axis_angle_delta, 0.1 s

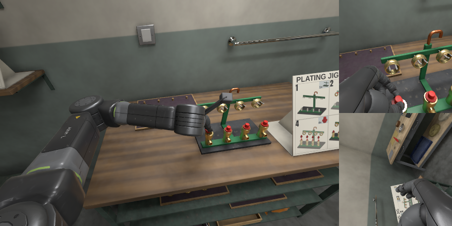R 409 -259 1339, 91 40 10, 40 -81 -43, 96, tips 15 -12 123, 21 106 124, 4 106 125, -13 107 122, -28 104 102. L 520 155 939, 40 -36 -85, -71 -71 -4, 3, tips 15 -35 124, 16 -59 125, 6 -45 62, -10 -43 56, -22 -42 51. Base. Head 33 32. Camera 124 48 1317, 64 46 -61, 54 -84 -6

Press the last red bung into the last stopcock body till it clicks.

right position: 0.0 0.0 0.0
left position: 0.5 -0.6 -0.7; rotation: -0.19 -0.98 0.00 0.7; gripper: 0.0; thumb: 0.1 -1.1 -0.3; index: 0.2 1.1 -0.3; middle: 0.0 0.0 0.0; ring: 0.0 0.0 0.0; little: 0.1 0.1 0.0
base: 0.0 0.0 0.0
head: -0.1 -0.1
